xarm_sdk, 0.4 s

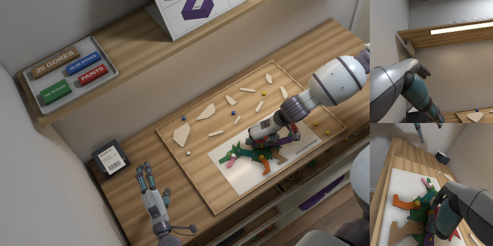R 541 -155 25, 1 0 -100, 71 70 1, 3, tips 24 40 133, 27 73 135, 9 54 86. L 661 268 170, 74 -54 -40, -52 -9 -85, 119, tips 22 14 152, 30 -130 154, 6 -130 154. Base. Camera 26 432 1402, 50 -27 -83, -65 -74 -16
right.set_servo_cartesian([540.6, -155.1, 25.1, 179.6, 0.3, 134.8])
right.set_gripper_position(19)
right.move_thumb(23.8, 40.5, 132.9)
right.move_index(26.8, 73.0, 135.2)
right.move_middle(8.7, 54.1, 85.6)
left.set_servo_cartesian([660.6, 268.3, 170.4, -115.3, -20.6, -116.7])
left.set_gripper_position(850)
left.move_thumb(21.5, 13.6, 151.9)
left.move_index(29.9, -129.6, 153.6)
left.move_middle(5.8, -130.2, 154.5)
base.move(0.0, 0.0, 0.0)

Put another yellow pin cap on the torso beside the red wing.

right.set_servo_cartesian([540.6, -155.1, 23.1, 179.6, 0.3, 134.8])
right.set_gripper_position(6)
right.move_thumb(24.0, 42.3, 132.3)
right.move_index(26.7, 71.4, 134.6)
right.move_middle(8.7, 54.1, 85.5)
left.move_middle(5.8, -130.1, 154.5)
